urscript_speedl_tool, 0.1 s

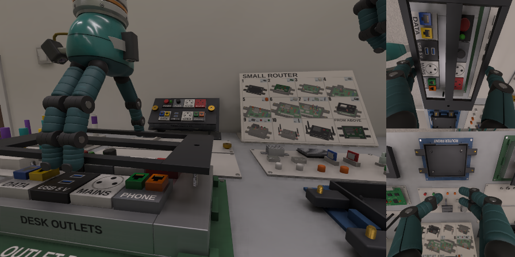R 264 -82 202, 0 100 0, -99 0 11, 30, tips 0 -24 146, 12 23 147, -12 23 147. L -112 48 216, 1 100 0, 16 -1 99, 126, tips 0 75 145, 12 -74 146, -12 -74 146. Base. Camera 133, 0 16 99, 100 0 0

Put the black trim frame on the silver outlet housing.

speedl(in_tool([0.000, 0.000, 0.000, 0.00, 0.00, 0.00]), a=5) # right
rq_move(193) # right
set_thumb([0.000, 0.000, 0.000]) # right
set_index([0.000, 0.000, 0.000]) # right
set_middle([0.000, 0.000, 0.000]) # right
speedl(in_tool([0.001, -0.047, 0.030, 0.00, 0.00, 0.00]), a=5) # left
rq_move(18) # left
set_thumb([0.000, 0.000, 0.000]) # left
set_index([0.000, 0.000, 0.000]) # left
set_middle([0.000, 0.000, 0.000]) # left
set_base([0.000, 0.000, 0.00])
